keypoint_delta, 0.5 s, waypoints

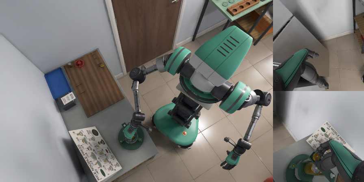R -104 1332 215, 0 100 0, -65 0 -76, 15, tips 11 32 124, 24 64 125, 5 59 124, -10 43 55, -22 42 51. L 570 1488 71, 0 100 1, 49 -2 87, 96, tips 15 12 123, 21 -101 126, 4 -106 126, -13 -107 122, -28 -104 102. Base. Camera 1609, -5 92 39, 100 5 0

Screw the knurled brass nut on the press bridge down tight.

R503499498487501491511501510t512521493i497487496m500494498r500500500l500500500 L501500500t500500500i500496499m500500500l500500500
